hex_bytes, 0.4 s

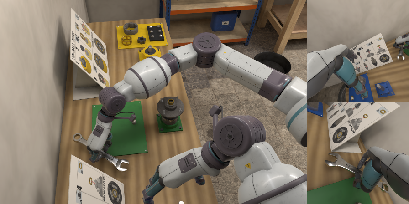R -206 1030 607, -5 100 2, -55 -1 -84, 9, tips 25 36 134, 27 76 136, 9 56 78. L 62 698 312, 0 100 0, 96 0 30, 119, tips 21 14 152, 30 -130 154, 6 -130 154. Base. Camera 1876, 1 76 66, 100 -1 0

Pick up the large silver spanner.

7C875681A84A7B5B7BFFF800800800800800800800800800800800800800800800000800800800800800800800800800800800800
